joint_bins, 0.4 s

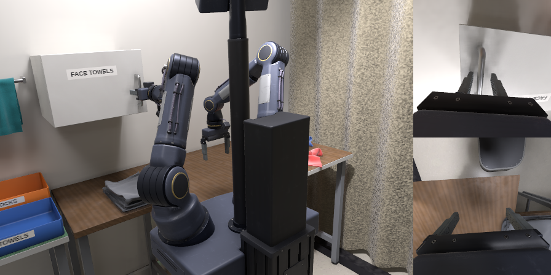R joints 8 17 13 114 -29 55 22, 393 -227 203, 0 0 -100, -1 100 0, 110. L joints -66 50 -48 83 75 -34 -52, 664 -10 482, 99 16 0, -16 99 0, 40. Torso joints 536. Base. Camera -656 548 665, 79 -55 -28, -58 -81 -6

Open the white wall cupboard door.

128 128 128 128 128 128 128 254 128 128 128 127 129 128 127 0 128 128 128 128
